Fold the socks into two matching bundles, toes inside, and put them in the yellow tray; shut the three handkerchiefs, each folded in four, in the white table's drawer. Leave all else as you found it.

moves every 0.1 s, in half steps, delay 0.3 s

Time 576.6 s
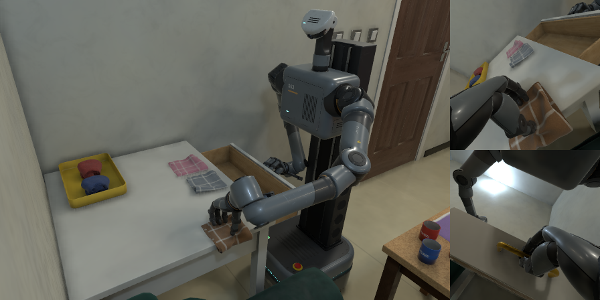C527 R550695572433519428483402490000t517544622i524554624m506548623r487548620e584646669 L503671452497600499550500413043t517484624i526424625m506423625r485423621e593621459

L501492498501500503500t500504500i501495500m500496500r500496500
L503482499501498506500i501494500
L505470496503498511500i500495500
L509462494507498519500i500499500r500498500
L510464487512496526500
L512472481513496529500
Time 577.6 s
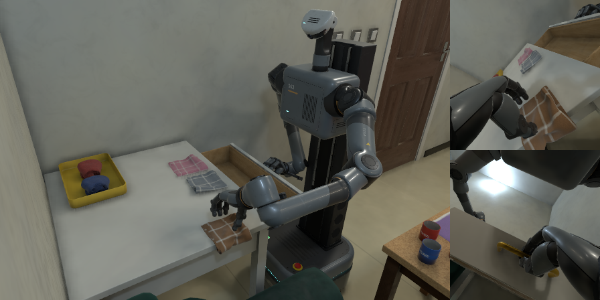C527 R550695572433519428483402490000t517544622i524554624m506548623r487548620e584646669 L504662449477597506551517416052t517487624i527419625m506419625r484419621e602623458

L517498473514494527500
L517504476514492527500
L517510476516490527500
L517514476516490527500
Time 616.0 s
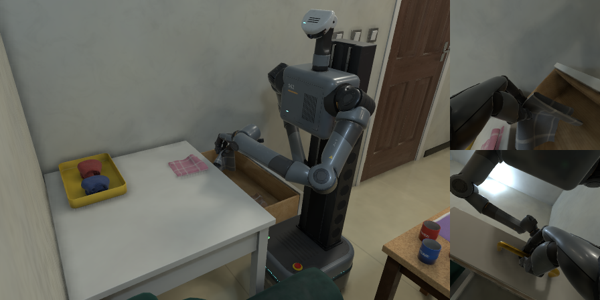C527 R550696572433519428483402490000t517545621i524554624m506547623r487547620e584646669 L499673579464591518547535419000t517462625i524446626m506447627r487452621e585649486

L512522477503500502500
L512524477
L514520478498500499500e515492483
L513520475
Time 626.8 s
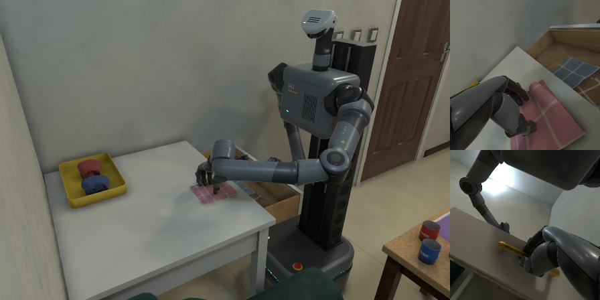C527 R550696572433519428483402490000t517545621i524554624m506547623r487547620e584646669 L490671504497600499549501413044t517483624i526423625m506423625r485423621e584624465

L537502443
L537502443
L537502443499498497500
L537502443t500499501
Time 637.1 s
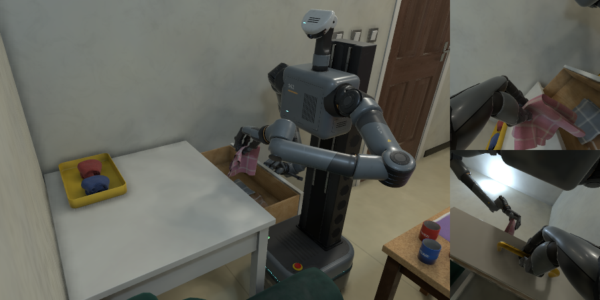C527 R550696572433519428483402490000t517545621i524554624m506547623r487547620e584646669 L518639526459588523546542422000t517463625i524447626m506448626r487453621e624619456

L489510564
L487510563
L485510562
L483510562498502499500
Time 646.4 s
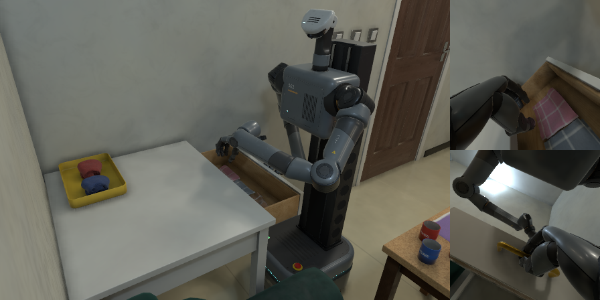C527 R550695572433518428483402491000t517544621i524554624m506547623r487547620e584646669 L504667567478597508550518415031t517477624i526429624m506429624r485429621e581638477

hold
L503498499t500503500i500497500m500497500r500497500
R500496500 L505492491t500508500i501491500m500491500r499491500
R498496499 L512486481t500514500i501486500m500486500r499487500
R497496498r500499500 L518478471t500513500i501487500m500487500r499488500
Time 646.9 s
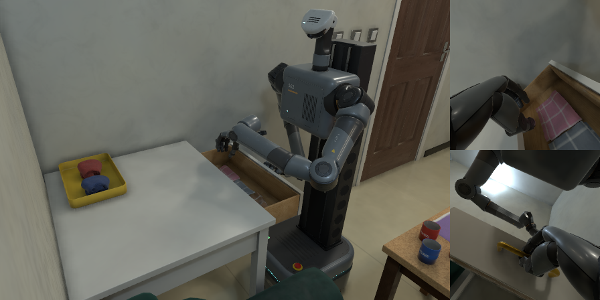C527 R550695572433518428483402490000t517544621i524554624m506547623r487547620e584646669 L504665567478597508550518415032t517478624i526429624m506429624r485429621e580638477

R493496496500502500500i499485494 L520470463i501492500m500492500r499492500
R491496495 L520466460
R490498494t504525487i499484493r500498499 L521468459
R488498493 L524472458
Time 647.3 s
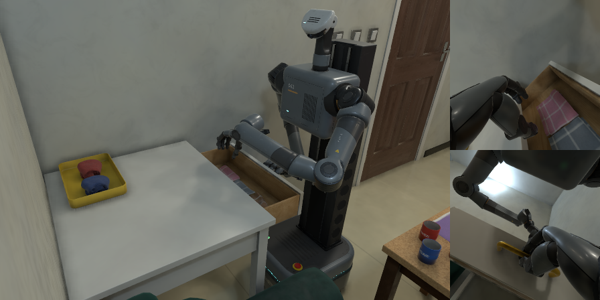C527 R549695571432518429483402491000t517545621i524553624m506547623r488546620e584646668 L507660561478597508550518415060t517491624i527415624m506414624r484415621e584636473

R485498491m500494496r500498499 L522476457e532480471
R483498489 L523480455500498500500
R481498488 L524486454500496500500
R480498487m500494497 L525488452498494499500
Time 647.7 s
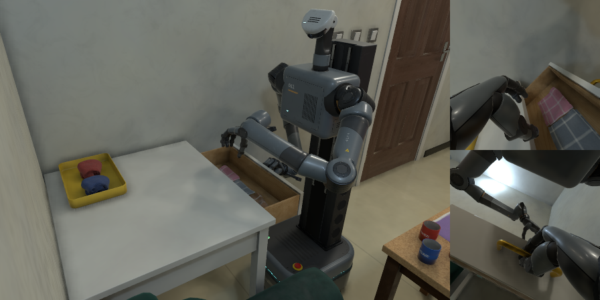C527 R548695570432518429483402491000t517545621i524553624m506547623r488543619e584647668 L511655553478597508550518415062t517493624i527414624m506414624r484414621e589634468

R478498486 L525488452498494499500
R478498486 L523488451499494497500
R478498486 L523488451501494498500
R476498485 L525488452500494500500
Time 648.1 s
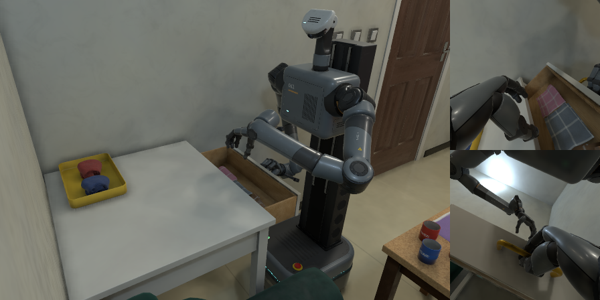C527 R544695568432518429483402491000t517545621i524553624m506546623r488543619e582648667 L517651542477597506553518417062t517493624i527414624m506414624r484414621e601629461

R474496484 L525490452498492499500
R473496483 L524492449498492499500
R473498483 L524492449500494500500
R473498483 L525492452500494500500
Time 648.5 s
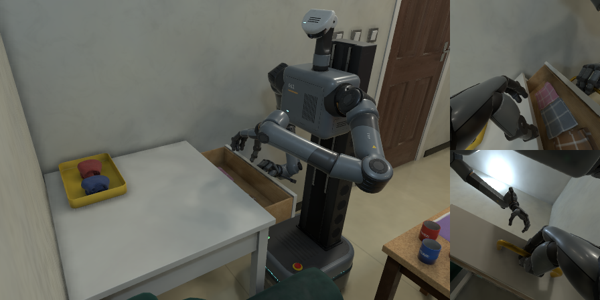C527 R539695565432518429483402491000t517545621i524553624m506546623r488543618e581650666 L523648531478597505557517420062t517493624i527414624m506414624r484414621e613625458

R471498482 L525492452498494499500
R469498481 L523492451499494497500
R469498481 L523492451499494497500
R468498480 L524494449500494500500
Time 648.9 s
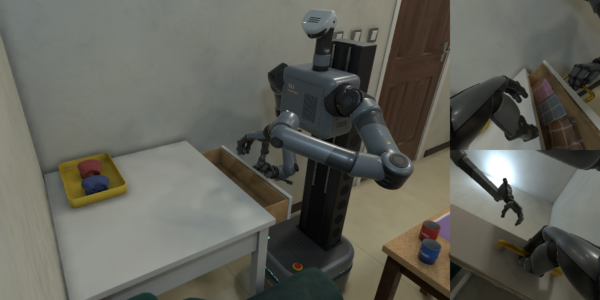C527 R534695562432518429483402491000t517545621i524553624m506546623r488543618e579652664 L529646520478597504561517423062t517493624i527414624m506414624r484414621e626620456

R468498480 L524494449500494500500
R468498480 L526496450498492499500
R466498479 L523496451498492499500
R463498480e477510491 L523496451498494499500
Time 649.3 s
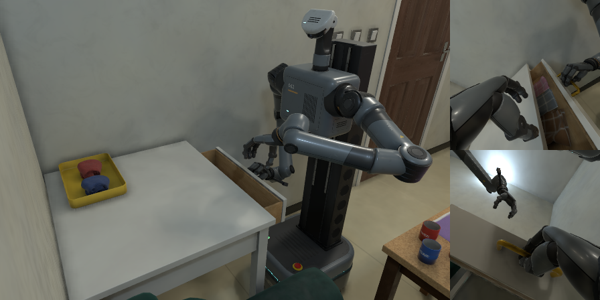C527 R528695559432518429483402491000t517545621i524553624m506546623r488543619e577654661 L534645509478597503565517426062t517493624i527414624m506414624r484414621e637614457

R463498480 L524496449498494499500
R464498478 L524498449500494500500
R464498478 L526498450500494500500
R462498479 L526498450499494497500
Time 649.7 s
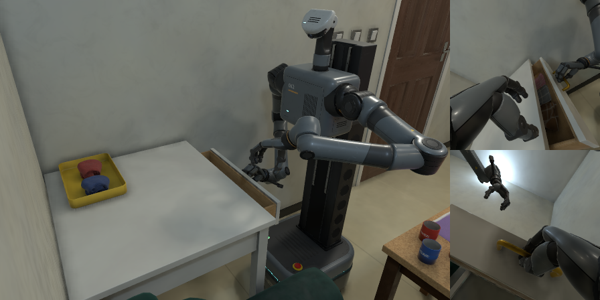C527 R522695555432518429483402491000t517545621i524553624m506546623r488543618e574656659 L539644499478598501568516428062t517493624i527414624m506414624r484414621e645611459

R460498478 L524498449499494497500
R461498476 L522498450498494499500
R463498477 L522500453498494499500
R467498482 L520500460
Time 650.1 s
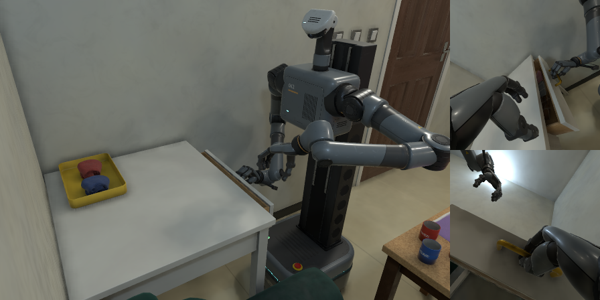C527 R515696551432518429483402491000t517545621i524553624m506546623r488543618e571658656 L544643488478598500571516432062t517493624i527414624m506414624r484414621e654610463

R473498486 L515500472500496500500
L508500486
R493496496 L502500497
hold
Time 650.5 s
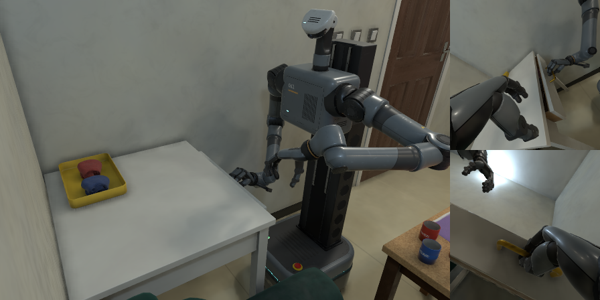C527 R508696546432518429483402491000t517545621i524553624m506546623r488543619e567661652 L549643478478598499574516435062t517493624i527414624m506414624r484414621e660612467

hold
hold
hold
R494498499
R492498497
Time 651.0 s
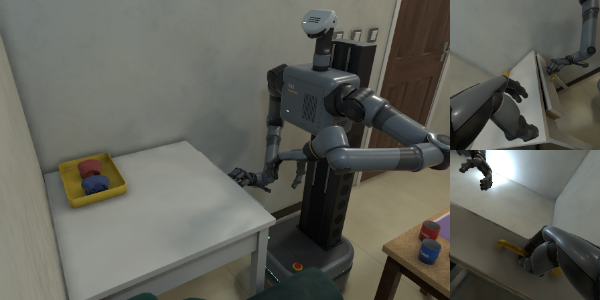C527 R507696546432518429483402491000t517545621i524553624m506546623r488543618e567661652 L549643478478598499574516435062t517493624i527414624m506414624r484414621e660612468

R491498495
R487498494
R485498493
R485498493
R485498493
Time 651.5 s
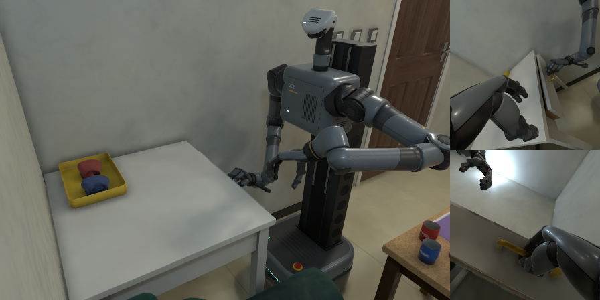C527 R507696546432518429483402491000t517545621i524553624m506546623r488543618e566661651 L549643478478598499574516435062t517493624i527414624m506414624r484414621e660612468

R485498493
R485498493
R485498493
R484498492
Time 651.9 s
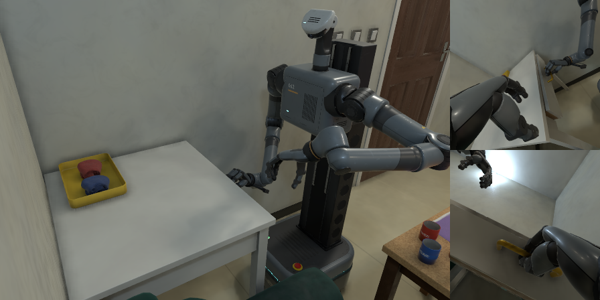C527 R505696545432518429483402491000t517545621i524553624m506546623r488543618e565662650 L549643478478598499574516435062t517493624i527414624m506414624r484414621e660612468

R485498493
R485498493
R485498493
R485498493
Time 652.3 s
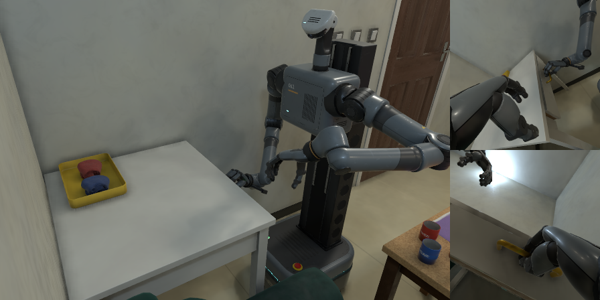C527 R502696543432518429483402491000t517545621i524553624m506546623r488543618e564662649 L549643478478598499574516435062t517493624i527414624m506414624r484414621e660612468

R485498493
R487498494
R489498495
R490498496
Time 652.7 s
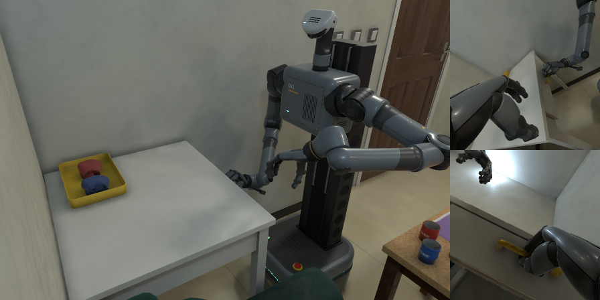C527 R500696542432518429483402491000t517545621i524553624m506546623r488543618e563663647 L549643478478598499574516435062t517493624i527414624m506414624r484414621e660612468

hold
hold
hold
hold
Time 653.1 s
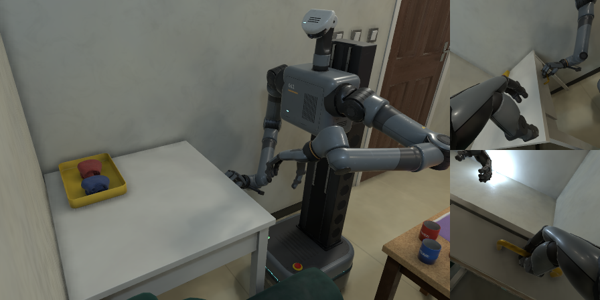C527 R499696541432518429483402491000t517545621i524553624m506546623r488543619e562663647 L549643478478598499574516435062t517493624i527414624m506414624r484414621e660612468

R494498499
R492498497
R490498496
R490498496
R489498495
R489498495
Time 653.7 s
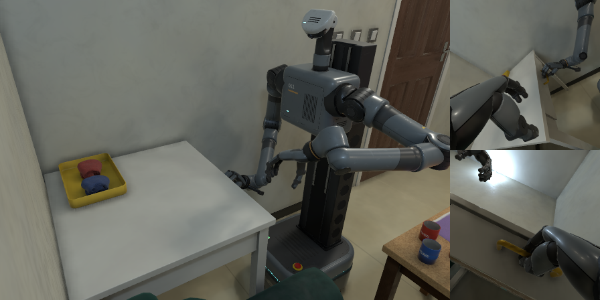C527 R498696541432518429483402491000t517545621i524553624m506546623r488543619e562663646 L549643478478598499574516435062t517493624i527414624m506414624r484414621e660612468

R489498495
R490498496
R490498496
R489498495
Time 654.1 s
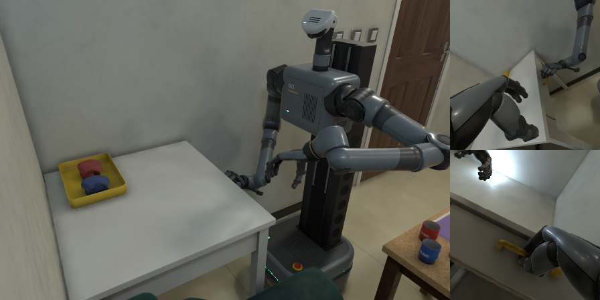C527 R497696540432518429483402491000t517545621i524553624m506546623r488543619e561663646 L549643478478598499574516435062t517493624i527414624m506414624r484414621e660612468

R489498495
R487498494
R485498493
R499500502
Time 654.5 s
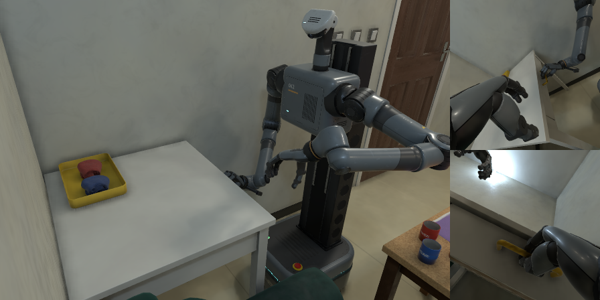C527 R497696540432518429483402491000t517545621i524553624m506546622r488542618e561664645 L550643478478598499574516435062t517493624i527414624m506414624r484414621e660612468

hold
hold
hold
hold
hold
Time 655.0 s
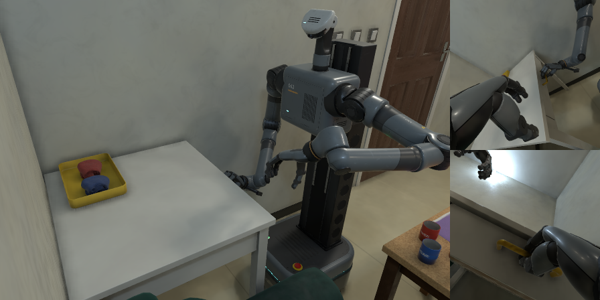C527 R497696540432518429483402491000t517545621i524553624m506546622r488542618e561664645 L549643478479598499574515435062t517493624i527414624m506414624r484414621e660612468

Rt503522489i499487494m500497498r500503501
R499498502t501506497i500498498m500508501r499508502
R501498503t500485502i501514501m500522504r498524503
Rt500476503i501515501m500526504r498527503
R503498502t500473503i501515501m500521503r498526503
R500500500t500485501i501510500m500516501r498518501
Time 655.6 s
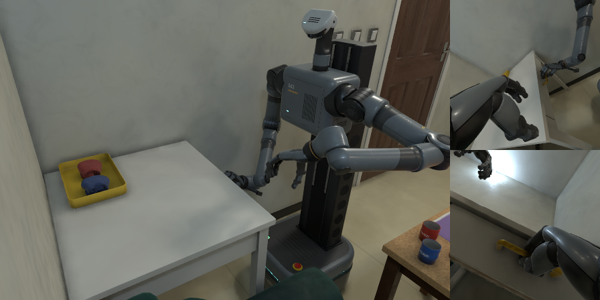C527 R497696540432518429483402491000t517545621i524553624m506547622r488544618e561663645 L549643478479598499574516435062t517493624i527414624m506414624r484414621e660612468

Rt500495500m500512500r499514501
R498500499m500510500r499514501
hold
R498500499r499511501
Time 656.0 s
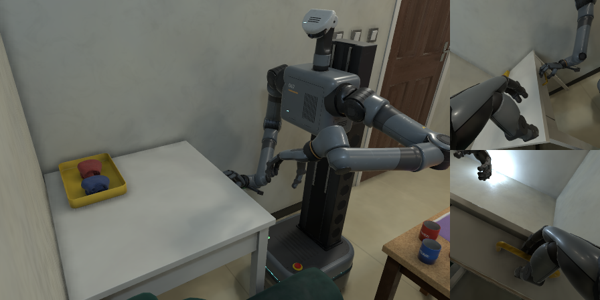C527 R498695541432518429483402491033t517520624i526571625m506570624r486568619e562663646 L549643478478598499574516435062t517493624i527414624m506414624r484414621e660612468

R499502502r499508502
Rm500501501
Rm500497500
Rm500495500r500504502
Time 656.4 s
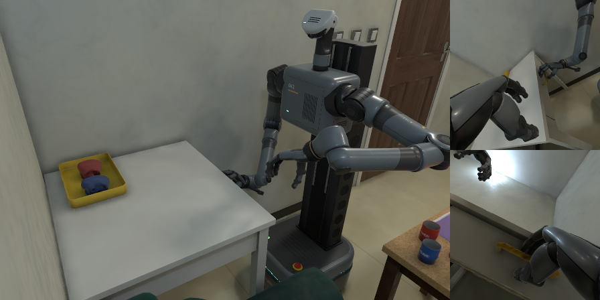C527 R498695541432518429483402491038t517521624i526572625m506577624r485575619e562663646 L549643478478598499574516435062t517493624i527414624m506414624r484414621e660612468

Rm500495500r500503502
hold
R497502498r500502502
hold
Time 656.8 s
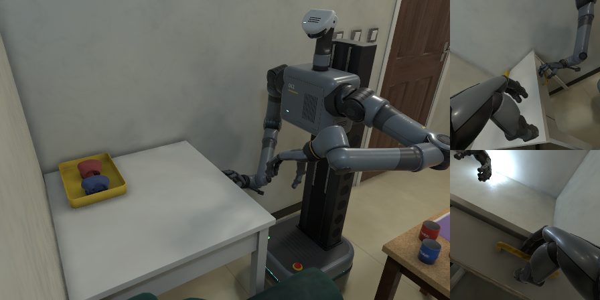C527 R498695541432518429483402491037t517521624i526572625m506576625r485576620e562663647 L549643478478598499574516435062t517493624i527414624m506414624r484414621e660612468

R498502499r500501501
R508504503
R518504509r500501500
R533502518r500498499
R545502526r500497499
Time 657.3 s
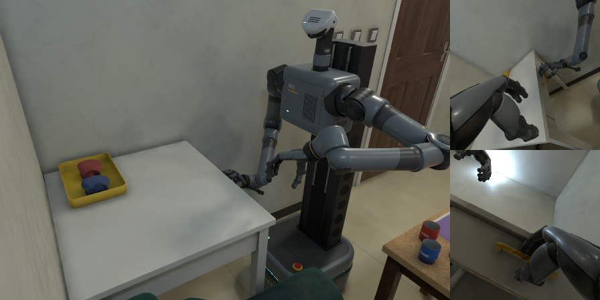C527 R499695542432518429483402491035t517521624i526572625m506573625r485576622e563663647 L549643478479598499574516435062t517493624i527414624m506414624r484414621e660612468

R549502530r500497499
R547500531
R544498532
R544496532
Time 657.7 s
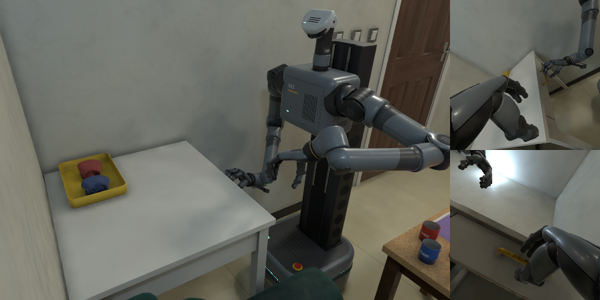C527 R508695547432519429483402490035t517521624i526572625m506573625r485573621e568661652 L549643478478598499574516435062t517493624i527414624m506414624r484414621e660612468

R543494533
R540494534e512480531
R532494529e508484526
R522496521e508488517
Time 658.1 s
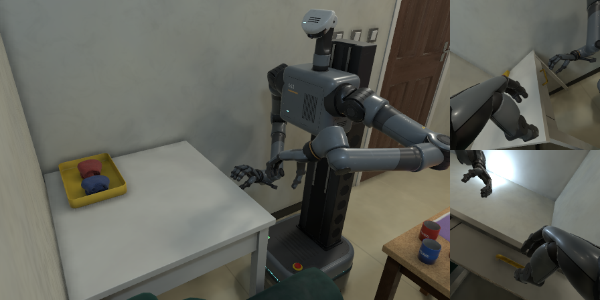C527 R517695553432519429483402490035t517521624i526572625m506573625r485573621e573658657 L549643478479598499574516435062t517493624i527414624m506414624r484414621e660612468

R511496509e505494508
Re502498501
hold
hold
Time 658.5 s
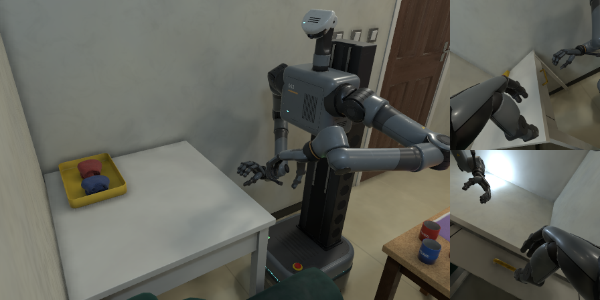C527 R523693558432519429483402490035t517521624i526572625m506573625r485573621e575654662 L549643478478598499574516435062t517493624i527414624m506414624r484414621e660612468

hold
hold
hold
hold
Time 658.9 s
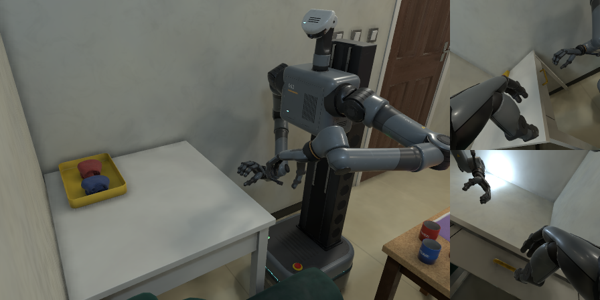C527 R523693558432519429483402491035t517521624i526572625m506573625r485573621e575654662 L549643478479598499574516435062t517493624i527414624m506414624r484414621e660612468

hold
hold
hold
